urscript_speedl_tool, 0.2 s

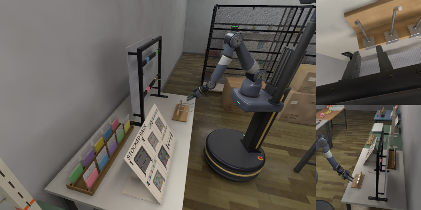R 270 651 1145, -70 69 19, -26 0 -97, 34. Base. Camera 749, 1 53 85, 100 -1 0

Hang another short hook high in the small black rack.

speedl(in_tool([0.026, 0.002, 0.063, 0.03, 0.00, 0.03]), a=5)
rq_move(210)
set_base([0.000, 0.000, 0.00])
